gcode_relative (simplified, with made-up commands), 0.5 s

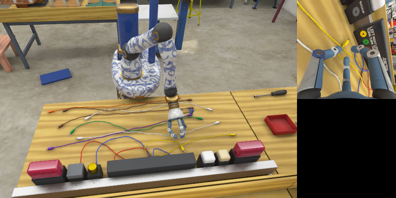R 546 225 52, 81 10 -57, 39 -83 41, 29, tips 0 -22 147, 20 11 147, -19 11 146. Base. Camera 1132 -43 962, -69 10 -72, 13 99 2

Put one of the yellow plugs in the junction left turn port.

G91 G1 X47.0 Y6.2 Z-21.6 A0.1 B-0.4 C4.9 S21.8
M100 (thumb) 0.0 5.4 0.0
M100 (index) -5.1 -2.5 0.0
M100 (middle) 4.0 -2.6 0.0
